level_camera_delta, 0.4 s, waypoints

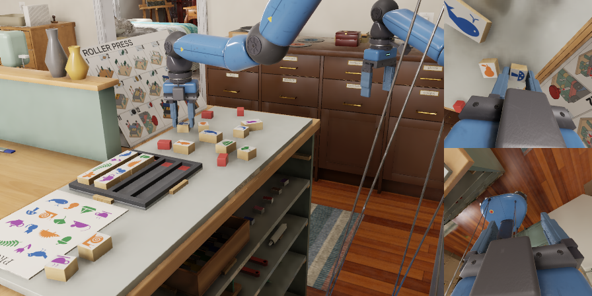R 454 350 1317, 0 100 0, 81 0 59, 94. L -124 414 1249, 0 100 0, -99 0 11, 38. Base. Camera 456, -1 37 93, 100 3 0

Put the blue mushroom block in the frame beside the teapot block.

R500500500 L499497497500500500486 B500500500
